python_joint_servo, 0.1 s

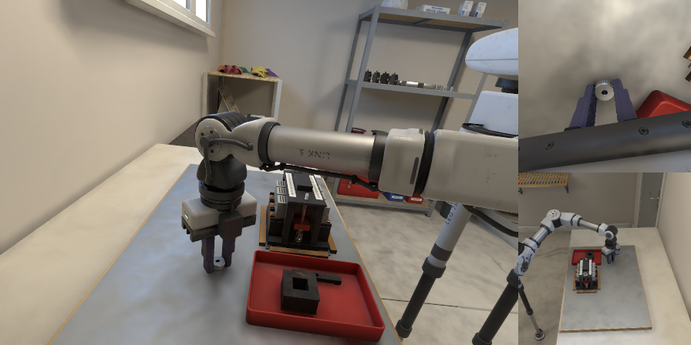R joints -64 107 96 91 73 84 28, 761 171 40, 0 0 -100, -80 -59 0, 23. Torso joints 555. Base. Camera 706 539 364, 0 -93 -38, -99 -5 10
arm.servo_j([-1.119, 1.870, 1.667, 1.593, 1.272, 1.473, 0.489])
arm.gripper.move(0.023)
torso.move(0.555)
base.move(0.000, 0.000, 0.000)

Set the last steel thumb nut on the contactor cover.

arm.servo_j([-1.123, 1.903, 1.649, 1.586, 1.239, 1.492, 0.401])
arm.gripper.move(0.012)
